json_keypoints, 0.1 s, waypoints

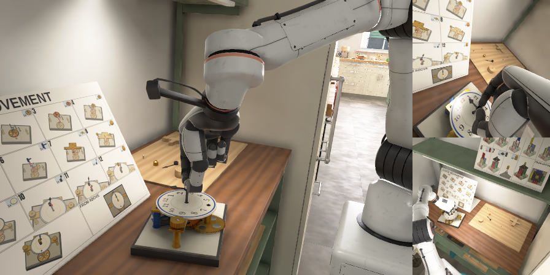R 473 370 94, 3 6 -100, 59 -81 -4, 0, tips 24 51 155, 26 78 157, 9 63 91, -14 60 81, -31 59 74. Camera 186 929 390, 40 -87 -29, -90 -44 7
{"arm": {"points": [470.4, 361.8, 214.0, 467.6, 377.7, 94.7, 479.3, 361.5, 93.9], "thumb": [24.1, 50.9, 154.6], "index": [26.3, 78.5, 157.3], "middle": [8.9, 62.7, 91.0], "ring": [-14.3, 60.1, 81.3], "little": [-30.8, 58.7, 73.8]}}

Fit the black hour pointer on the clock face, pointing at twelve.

{"arm": {"points": [471.1, 364.3, 214.2, 467.1, 379.1, 94.7, 479.2, 362.8, 94.0], "thumb": [25.3, 53.9, 153.5], "index": [26.5, 74.6, 155.6], "middle": [8.9, 62.8, 91.0], "ring": [-14.7, 59.7, 81.9], "little": [-29.6, 57.8, 74.7]}}
